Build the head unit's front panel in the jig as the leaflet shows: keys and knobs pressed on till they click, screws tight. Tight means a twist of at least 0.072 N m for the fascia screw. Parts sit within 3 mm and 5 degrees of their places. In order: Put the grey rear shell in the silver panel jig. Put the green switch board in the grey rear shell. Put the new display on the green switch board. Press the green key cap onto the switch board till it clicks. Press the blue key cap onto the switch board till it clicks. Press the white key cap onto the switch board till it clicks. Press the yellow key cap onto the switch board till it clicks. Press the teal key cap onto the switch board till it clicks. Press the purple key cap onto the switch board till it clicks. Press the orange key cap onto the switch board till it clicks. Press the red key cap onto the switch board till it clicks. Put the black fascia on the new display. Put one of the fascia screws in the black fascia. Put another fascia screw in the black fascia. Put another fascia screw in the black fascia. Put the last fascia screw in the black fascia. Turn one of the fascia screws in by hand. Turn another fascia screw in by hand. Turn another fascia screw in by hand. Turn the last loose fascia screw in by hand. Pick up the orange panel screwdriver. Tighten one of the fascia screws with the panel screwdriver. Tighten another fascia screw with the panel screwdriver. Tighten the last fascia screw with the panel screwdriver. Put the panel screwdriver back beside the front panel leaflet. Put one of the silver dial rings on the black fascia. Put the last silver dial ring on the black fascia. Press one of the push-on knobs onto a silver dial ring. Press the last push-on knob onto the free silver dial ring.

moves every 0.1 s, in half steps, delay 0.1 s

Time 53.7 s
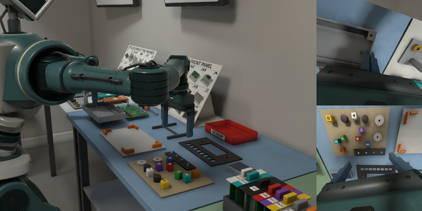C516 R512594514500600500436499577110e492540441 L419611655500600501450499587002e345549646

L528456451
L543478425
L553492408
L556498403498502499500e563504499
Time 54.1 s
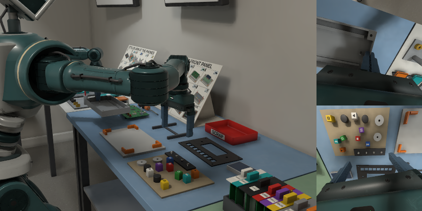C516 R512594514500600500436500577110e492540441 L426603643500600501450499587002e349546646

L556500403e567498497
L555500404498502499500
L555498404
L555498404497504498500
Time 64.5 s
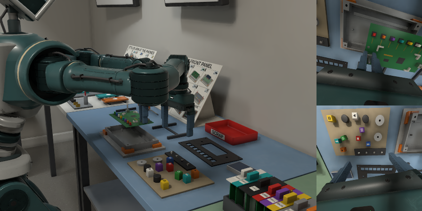C516 R512594514500600500436500577110e492540441 L483604562500600500453500588013e420550606

L506518430
L505534457
L502532482
L499524494
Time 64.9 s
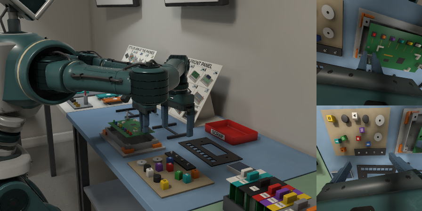C516 R512594514500600500436500577110e492539441 L484609548500600500452500588013e425551596

L500514500
hold
hold
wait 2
L500500500502500501500
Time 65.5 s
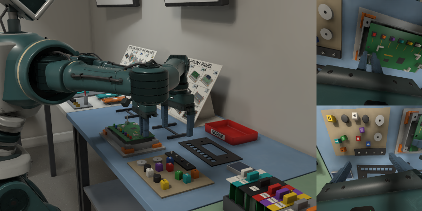C516 R512594514500600500436500577110e492539441 L484611548501600500452501588013e425553595

hold
hold
hold
L497502501
L496508499502502501500
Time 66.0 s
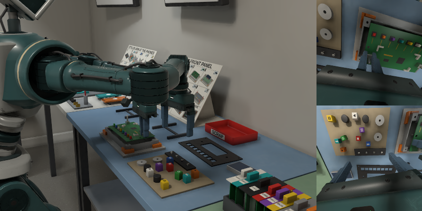C516 R512594514500600500436500577110e492539441 L484611548500600500452500588013e425553594

L498516499
L498520499
L498522499
L500520500
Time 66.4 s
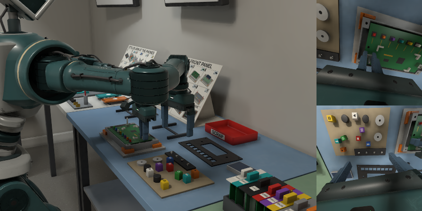C516 R512594514500600500436500577110e492539441 L484615548500600501453499588013e425555594

L500514500
L500508500
hold
hold
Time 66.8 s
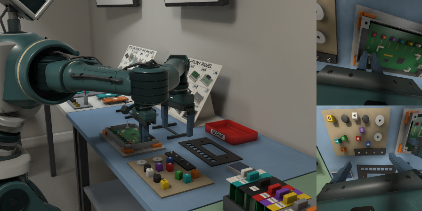C516 R512594514500600500436500577110e492539441 L484618548500600501453499588013e424557594

R516504494500514500468 L500500500501502498515
R538508487500534500500 L500498500501502498510
R564514476500558500500 L500488500500500500500
R585518470500574500500 L500472500
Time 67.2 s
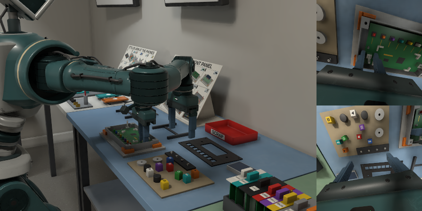C516 R517595512500600500450500587093e492540441 L484618548501600501454499589023e424556594

R596520465500584500500 L499450502e504468508
R598520465499588497500 L497436505
R599520463499590497500 L484438520
R601520464499588497500 L466452540
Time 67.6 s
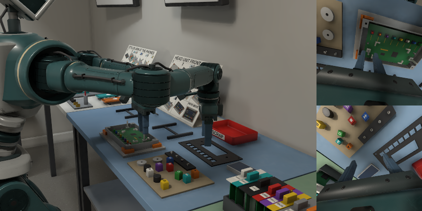C516 R538599505500600500511500599078e493541443 L483606549501600501453500588023e425551595

R601520464499588497500e521498541 L448472564
R597520467499586497500e521502551 L435488579
R588524470499578497500e521510555 L430494586
R569534476498562499500 L430494586
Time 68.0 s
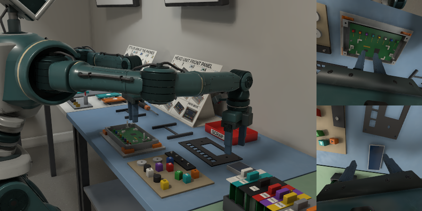C516 R559604497500600500569500573078e497542452 L471601563501600501453500588023e417549611

R543544486499538497500 L427494586
R518550495499514497500 L428494586e421494575
R504542498 L429494585e415492568
R502530501500500500500 L429494585e411496561
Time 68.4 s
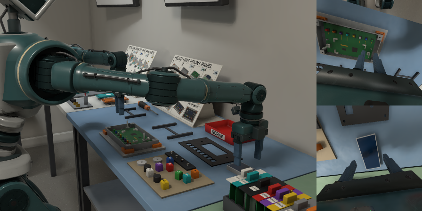C516 R566613495500600500584500555078e500546461 L456599581501600501453500588023e402548629

R500516500 L429496585499500502500e405494554
R499506502 L429496587
L430494586
L430492583
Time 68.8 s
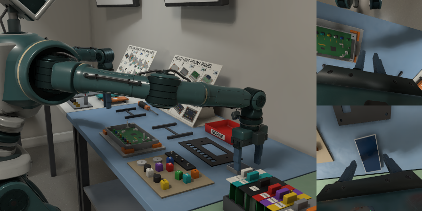C516 R566616495500600500584500554078e500548462 L441598600501600500453500588023e381547641

L430492583
L430494586
L431494584
L431494584
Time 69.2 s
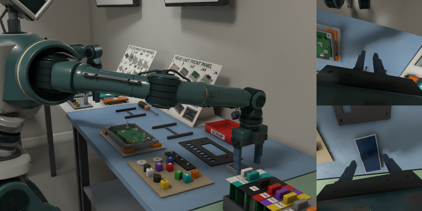C516 R566616495500600500584500554078e500547462 L426596619501600500453500588023e359546646

L429494585
L431492584499498502500
L431492584e421484485
L434494581
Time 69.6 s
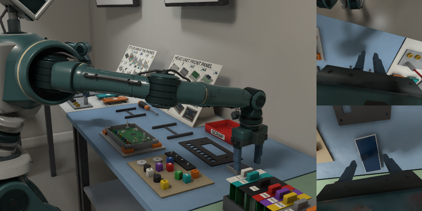C516 R566616495500600500584500554078e500547462 L411595637500600500453501588023e338544645

L449496562
L467498543
L484498520
hold
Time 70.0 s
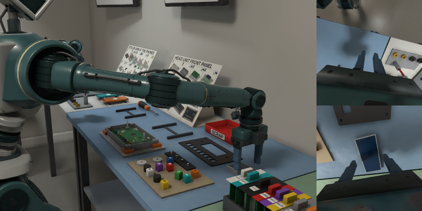C516 R566616495500600500584500554078e500547462 L401594649500600500453501588023e327542642

L500500500
hold
R500500500500500500487
R502504501
R501510503501500498500
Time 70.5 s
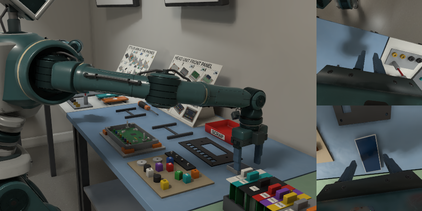C516 R566616495500600500584500554076e500547462 L401594649500600500453500588023e326542642

R499518504
R501522503
R501520503
R501514503
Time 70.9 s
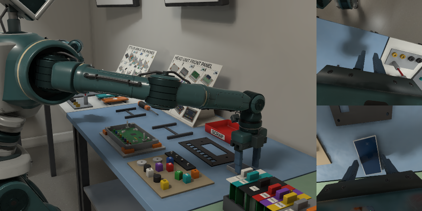C516 R566620495501600500584499554065e500549463 L401594649500600500452500588023e326542642

hold
R500502500
hold
R501500498500500500460
